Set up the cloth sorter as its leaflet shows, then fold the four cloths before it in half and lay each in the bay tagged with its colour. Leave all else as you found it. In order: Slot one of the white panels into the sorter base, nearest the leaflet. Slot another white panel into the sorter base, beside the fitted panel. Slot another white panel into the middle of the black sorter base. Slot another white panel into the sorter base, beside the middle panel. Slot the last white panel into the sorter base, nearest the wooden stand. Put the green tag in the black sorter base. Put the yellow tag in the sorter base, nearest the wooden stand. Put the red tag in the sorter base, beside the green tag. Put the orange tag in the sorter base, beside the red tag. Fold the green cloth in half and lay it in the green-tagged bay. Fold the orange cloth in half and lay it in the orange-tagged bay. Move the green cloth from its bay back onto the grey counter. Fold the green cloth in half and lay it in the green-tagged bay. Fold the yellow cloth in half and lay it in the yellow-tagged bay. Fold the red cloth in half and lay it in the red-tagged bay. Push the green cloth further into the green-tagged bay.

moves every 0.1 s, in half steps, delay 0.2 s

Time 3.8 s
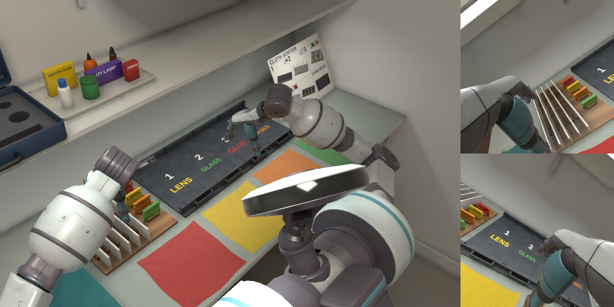C539 R517732551500600500428500569119t521486652i530630654m506630655e634738533 L420722466500600500572500430119t522514652i530370654m506370654e397705347

hold
R502500500 L498504500500504500500t500497501i500503501m500504500
R506502498500498500500 L496506502500508502500t500493501i500507501m500507500
R512502496500496500500 L492512502500514504500t500490501i500510501m500510500
R518504496500494500500 L490516502502520504500t500489500i500510500m500511500
R522504496500494500500 L486520504502524504500t500490500i500510500m500511500
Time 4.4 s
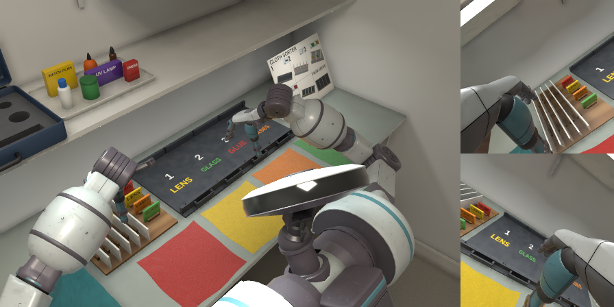C539 R518732551500600500427500569119t521486652i530630654m506630655e635738533 L419723467499600500569500428113t522509653i530376655m506375654e397706346

R526504494500492500500 L482524504502530506500t499490500i500510500m500511500
R528504494500492500500 L480528504504534506500t500489500i500511500m500511500
R530506492500492500500 L480526504504534506500t500489500i500511500m500511500
R528506492500492500500 L480526504504532506500t500488500i500511500m500511500
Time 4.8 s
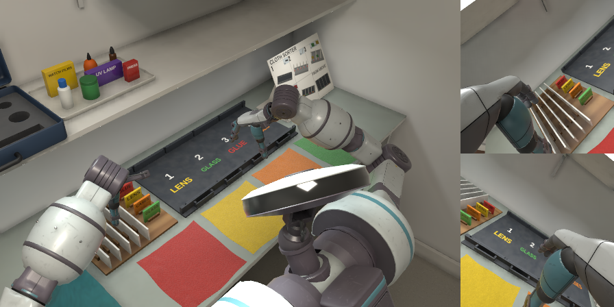C539 R523733550500600500424500565119t521486652i530630654m506630655e642735531 L416728467495600501553503415087t521496653i530389655m506389654e397709341

R528506494500490500500 L480526506504534508500t500489500i500510500m500511500e504510466
R528506494498490500500 L478528506502534508500t500490500i500511500m500511500
R530506494498492500500 L480526506502534506500t500491500i500511500m500511500
R530506494500492500500 L480528506502534506500t500491500i500511500m500511500
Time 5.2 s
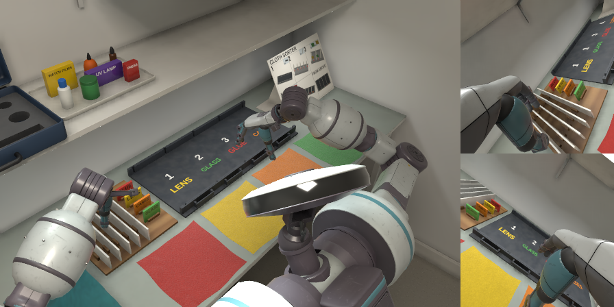C539 R529734549500600501420500560119t521486652i530630654m506630655e653730526 L412733468490599505530508405059t521482653i530403655m506402655e398713334

R528506494500490500500 L478528506502534506500t500491500i500511500m500512500
R528506494500490500500 L476528508502532506500t500491500i500506500m500505500
R528508494498492500500 L478528508502532506500t500492500i500505500m500505500
R528508494498492498500 L478528508502534508500t500498499i500504499
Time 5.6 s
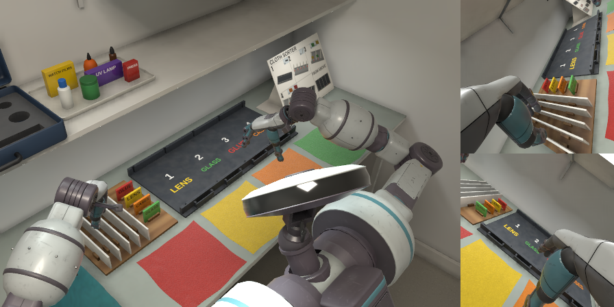C539 R536735547499600500416499554119t521486652i530630654m506630655e662726521 L407739470487599508505509401035t521471653i530416655m506417655e399716331

R528506494500492498500 L476524510502534508500t501490498i500510498m500506499
R530504492500492498500 L474526510500534508500t500499500i500501500m500501500e500506508
R530506492500492498500 L474526512500534508500t500497500i500502500m500501500
R528506494500490498500 L472524512498532508500t499502501i500495501m500498500
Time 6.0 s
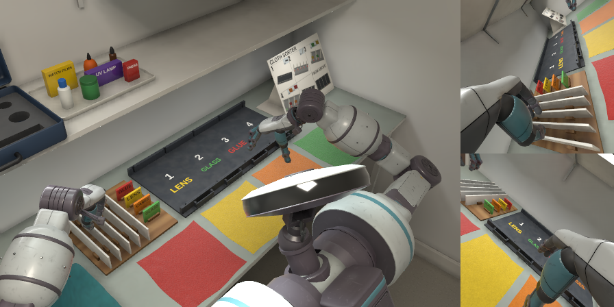C539 R542737546499600500413499549119t521486652i530630654m506630655e663737517 L402745472484598513480510402020t522463652i530424654m506421654e400719330

R528508494500490498500 L470526514498532510500m500499500
R528506494500492500500 L470524514498532510500
R528506494498492500500 L470524516498534510500
R526506494498492498500 L472520514498530510500
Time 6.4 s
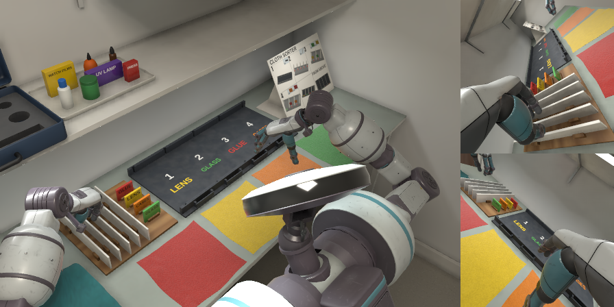C539 R548738545500600501410499543119t521486652i530630654m506630655e663746513 L396750474481597516456506410024t521464653i530420655m506420654e399721334

R524504496500494498500 L474518512498526508500
R518504496500494498500 L480514510498520506500
R512502498 L486510508498516506500
R508502498 L492506504
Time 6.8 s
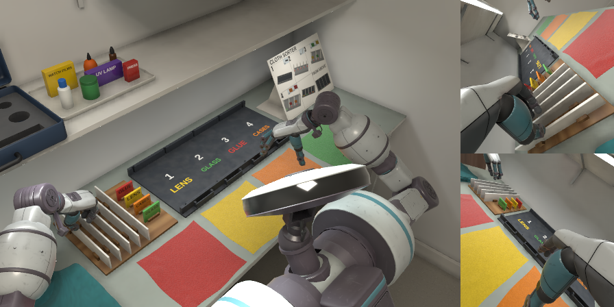C539 R553739544499600500408499538119t521486652i530630654m506630655e663753509 L390754477479596519438502422024t521464653i530419655m506420654e399724340

L496504502
L498500500500500500500
L500500500
Li500501500
